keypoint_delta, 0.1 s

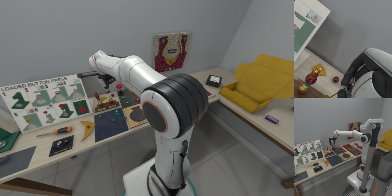R -288 431 576, -2 100 4, -40 -4 92, 2, tips 24 50 155, 26 82 157, 9 64 89, -14 61 79, -31 59 72. Base. Camera 595, 0 66 75, 100 0 0

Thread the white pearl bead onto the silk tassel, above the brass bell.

R500503499498500505502500497t501506498i501495498m500500500r500500500l501500500
